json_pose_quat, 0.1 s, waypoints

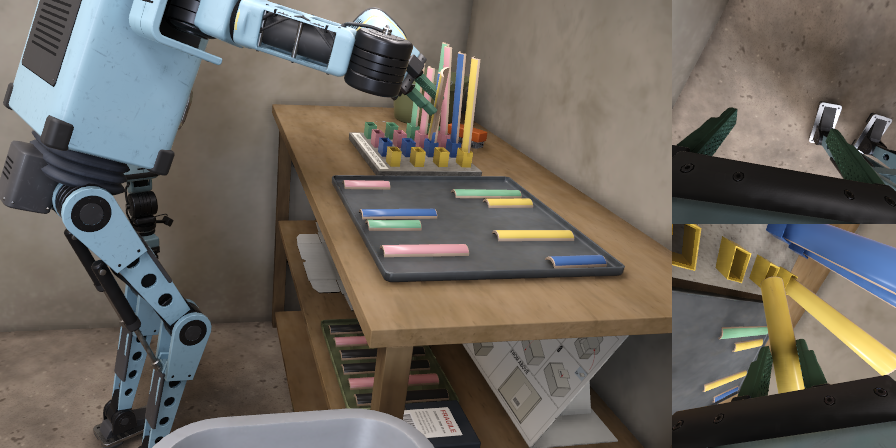R 545 -367 998, 63 -45 -63, 77 35 53, 31. L 143 322 378, 1 0 -100, 1 -100 0, 110. Base. Camera -475 -1332 1287, 58 72 -39, 80 -60 7
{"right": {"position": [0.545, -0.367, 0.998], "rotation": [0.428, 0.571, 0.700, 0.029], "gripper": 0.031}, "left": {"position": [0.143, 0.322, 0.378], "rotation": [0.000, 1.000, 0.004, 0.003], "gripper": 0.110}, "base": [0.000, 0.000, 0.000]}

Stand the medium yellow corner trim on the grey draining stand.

{"right": {"position": [0.579, -0.355, 1.008], "rotation": [0.449, 0.406, 0.795, -0.031], "gripper": 0.001}, "left": {"position": [0.143, 0.321, 0.378], "rotation": [0.000, 1.000, 0.000, 0.000]}}
